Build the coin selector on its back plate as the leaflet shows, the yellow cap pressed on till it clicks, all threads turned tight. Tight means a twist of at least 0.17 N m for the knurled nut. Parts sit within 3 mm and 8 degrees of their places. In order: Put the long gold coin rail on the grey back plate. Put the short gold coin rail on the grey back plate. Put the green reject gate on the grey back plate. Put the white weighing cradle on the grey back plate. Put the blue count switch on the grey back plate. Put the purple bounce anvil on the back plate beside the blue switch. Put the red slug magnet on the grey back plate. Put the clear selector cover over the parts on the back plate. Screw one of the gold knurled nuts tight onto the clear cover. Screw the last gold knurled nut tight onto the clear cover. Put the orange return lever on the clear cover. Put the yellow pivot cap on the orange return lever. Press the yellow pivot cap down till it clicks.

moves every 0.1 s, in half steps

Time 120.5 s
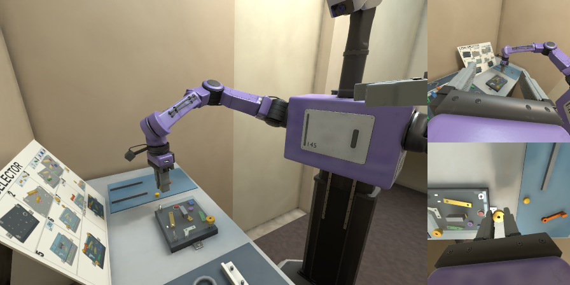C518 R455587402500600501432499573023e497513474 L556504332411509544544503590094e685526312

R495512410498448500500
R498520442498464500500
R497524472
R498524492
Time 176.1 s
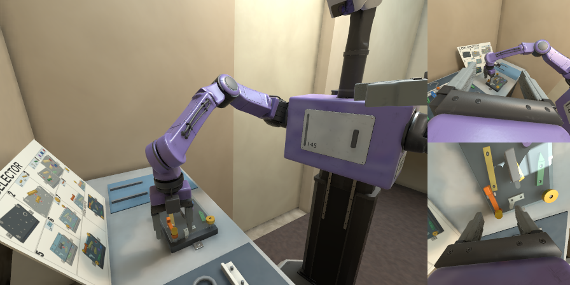C518 R473593361500600500595500531070e508510431 L556504332411509544545503589094e685526312

hold
R500500502
R500492502
R500474502500498500500e498488510
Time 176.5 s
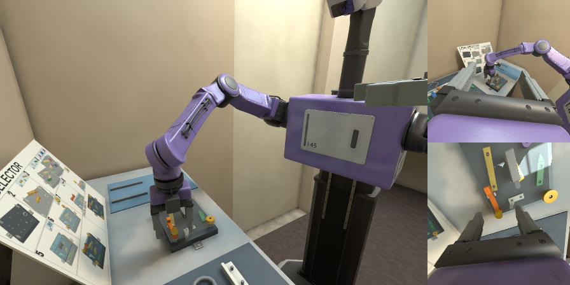C518 R473592361500600500595500531070e508509431 L556504332411509544545503589094e685526312

R500454504502496502500e502480512
R504438512506484502500
R507430524510468504500
R511426536514450508500
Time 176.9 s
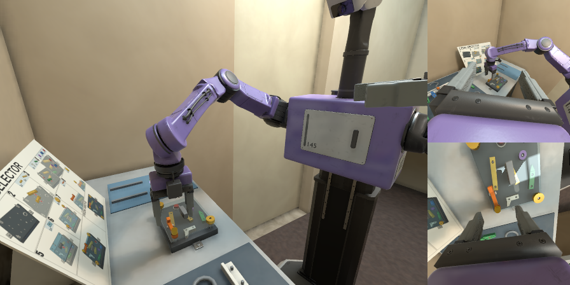C518 R473582363499600503591500542070e508505433 L556504332411509544545503589094e685526312

R511426544518438511500
R514426550520430513500
R514426552520426515500
R514430554519426517500e512446562
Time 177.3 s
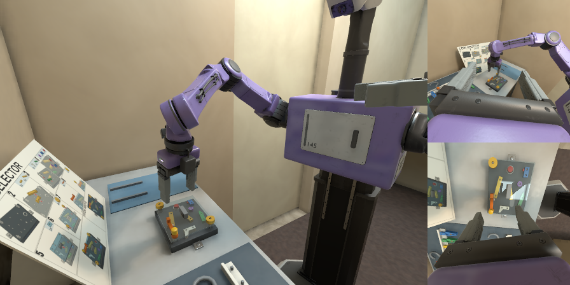C518 R475569371487599511567500575070e511496440 L556504332411509544545503589094e685526312

R514438554515426520500e508452572
R516454554513426522500e503462580
R516472552511426524500e499474586
R516490550509428524500
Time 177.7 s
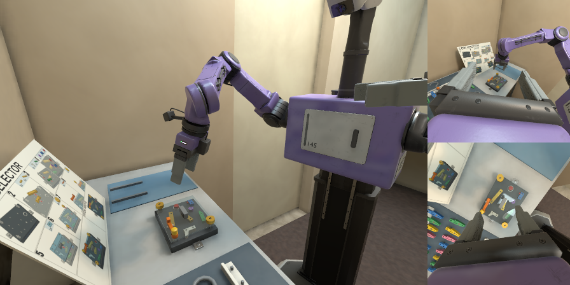C518 R478561380469595509529500596070e511489453 L556504332411509544545503589094e685526312

R513500546505434522500
R511506538503446518500
R507510528502462512500
R505512516502478506500
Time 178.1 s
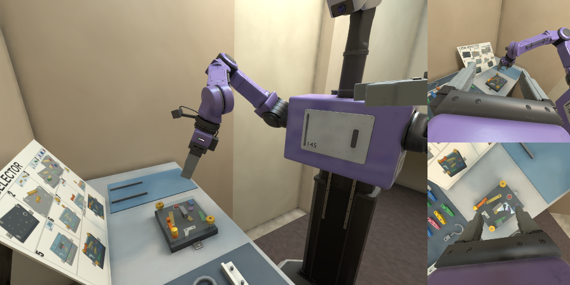C518 R480562386458591499498500600070e510489466 L556504332411509544545503589094e685526312

R502516506
R500514502
hold
R500506500
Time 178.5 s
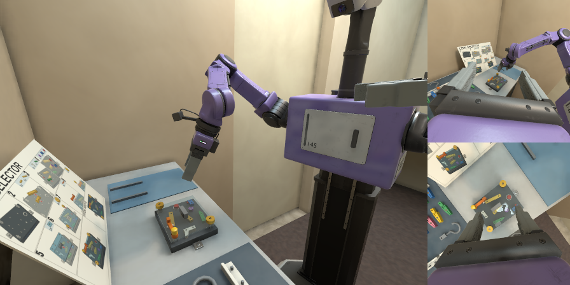C518 R480563387458591498496500600070e509490468 L556504332411509544545503589094e685526312

hold
hold
R500502500
hold
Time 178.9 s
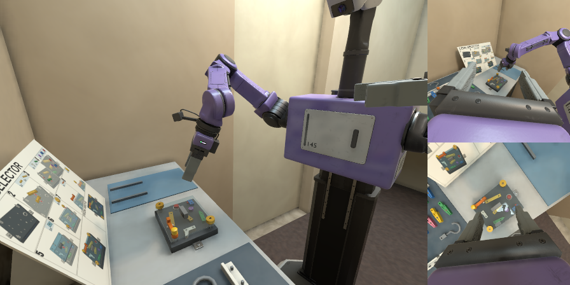C518 R480563387458591499496500600070e509490467 L556504332411509544545503589094e685526312

hold
hold
hold
hold
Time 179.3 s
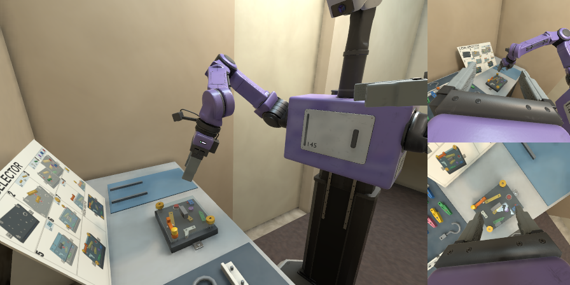C518 R480563387458591499496500600070e509490468 L556504332411509544545503589094e685526312

done
